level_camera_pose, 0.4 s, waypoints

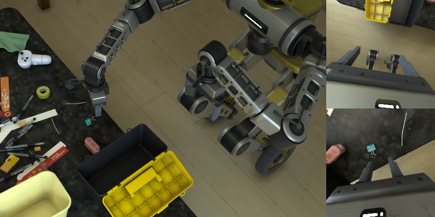R -128 1383 1058, 0 100 0, -33 0 94, 44. L 206 1124 896, 0 100 0, -62 0 78, 110. Camera 1435, 6 79 61, 100 -8 0
R468846514500600500467500594044 L551781474500600500438500578110

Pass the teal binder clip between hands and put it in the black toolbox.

R467847513500600500464500593044
